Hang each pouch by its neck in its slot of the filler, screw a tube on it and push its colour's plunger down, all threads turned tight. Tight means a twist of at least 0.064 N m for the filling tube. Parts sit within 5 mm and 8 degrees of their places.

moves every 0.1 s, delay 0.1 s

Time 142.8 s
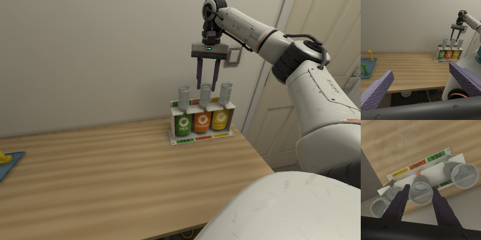C536 R529565395500600500415500552050e571524338 L437512200502534594597475507128e441560111 E457536

R500502501500553501500
R500502501500553501500
R500502500500553500500
R500502500500553500500
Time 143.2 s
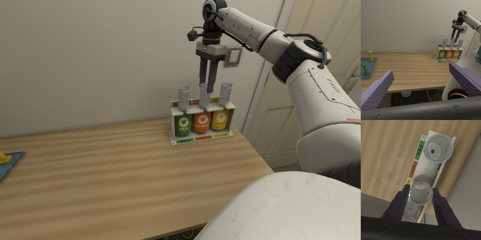C536 R529565395500600500479500598050e571524338 L437512200502534594597476507128e441560111 E457536

R500502501500552500500
R500502501500552500500
R500502500500553500500e502498499
R500502500500553500500
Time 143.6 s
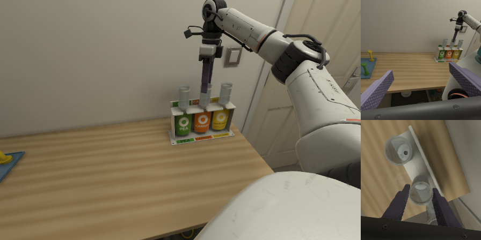C536 R529565395500600500555500583050e571524338 L437512200502534594597475507128e441560111 E457536

R500502500500553500500
R500502501500553500500
R500502501500553500500
R500502500500553500500
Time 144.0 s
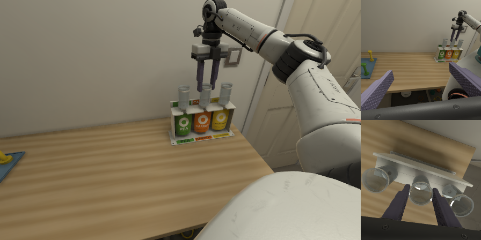C536 R529566395500600500598500518050e571524338 L437512200502534594597475507128e441560111 E457536

R500502500500553500500
R500502500500552500500
R500502500500552500500e501498499
R500502500500553500500
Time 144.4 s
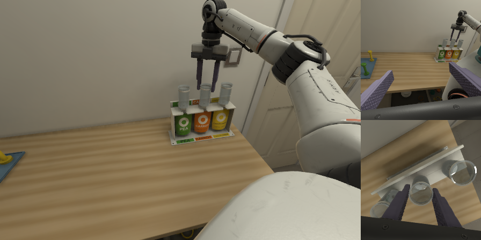C536 R529566395500600500581500442050e571523338 L437512200502534594597475507128e441560111 E457536

R500502501500553501500
R500502501500553501500
R500501501500553500500
R500501500500553500500
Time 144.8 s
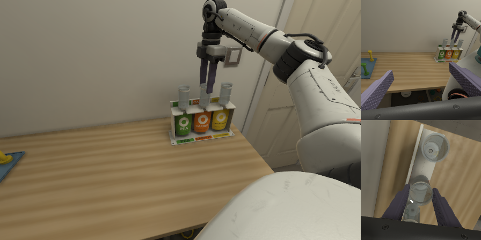C536 R529566395500600500514500401050e571524338 L437512200502534594597475507128e441560111 E457536

R500501500500549500512
R500501500500530500500
R500501500500511500500
hold
